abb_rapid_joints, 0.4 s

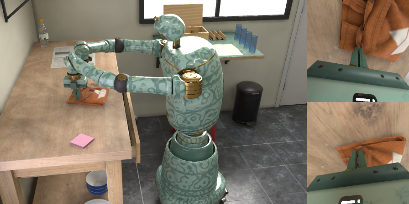R joints 102 27 -77 77 -133 120 110, 613 -148 920, 1 9 -100, -98 20 1, 6. L joints 102 -8 -65 36 115 -125 -16, 644 -11 918, -2 -7 -100, -98 20 0, 2. Torso joints 202. Base. Camera 504 1521 1737, -15 -86 -49, -99 16 1
T_ROB_R: MoveAbsJ [102.2,27.3,-76.5,76.8,-133.1,119.9,109.9], vmax, fine, tool0;
T_ROB_R: g_MoveTo 5.8;
T_ROB_L: MoveAbsJ [101.9,-8.1,-65.2,36.3,115.3,-124.8,-15.6], vmax, fine, tool0;
T_ROB_L: g_MoveTo 2.0;
Set_torso [201.9];
Set_base [0.0,0.0,0.0];

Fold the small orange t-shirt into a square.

T_ROB_R: MoveAbsJ [101.5,27.6,-76.5,76.7,-133.2,119.1,109.9], vmax, fine, tool0;
T_ROB_R: g_MoveTo 7.3;
T_ROB_L: MoveAbsJ [101.6,-9.0,-65.3,34.7,114.0,-123.5,-17.1], vmax, fine, tool0;
T_ROB_L: g_MoveTo 0.0;
Set_base [-0.1,0.2,0.0];
